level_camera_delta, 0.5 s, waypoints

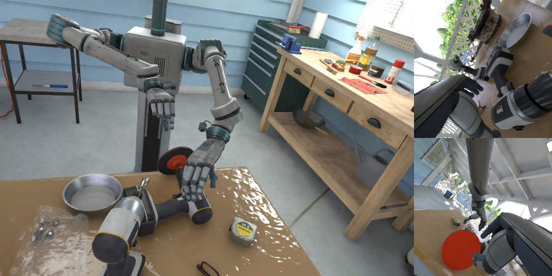R -42 455 768, 26 81 -52, 36 -59 -72, 17, tips 15 23 122, 15 72 123, 6 37 87, -9 31 78, -18 32 70. L 71 501 549, 20 91 -37, 69 14 71, 87, tips 15 4 122, 21 -98 120, 4 -99 123, -12 -100 120, -28 -97 101. Camera 1407, 9 53 85, 98 -18 0

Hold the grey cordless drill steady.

R500500500500500500499t500499500i500500500m500500500r500500499l501500500 L508573489501501501496t500498500i500501501m500502500r500502500l500501501
